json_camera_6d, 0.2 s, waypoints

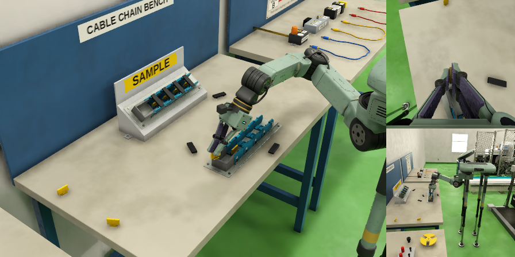R 72 66 1391, -48 86 19, -55 -46 69, 4. Base. Camera 930, 0 -83 -56
{"arm": {"position": [0.072, 0.066, 1.391], "rotation": [-0.679, -0.227, -0.698, -0.555, -0.465, 0.690], "gripper": 0.004}, "base": [0.000, 0.000, 0.000]}

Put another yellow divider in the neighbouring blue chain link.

{"arm": {"position": [0.108, 0.038, 1.435], "rotation": [-0.618, -0.178, -0.765, -0.656, -0.420, 0.627], "gripper": 0.000}, "base": [0.000, 0.000, 0.000]}
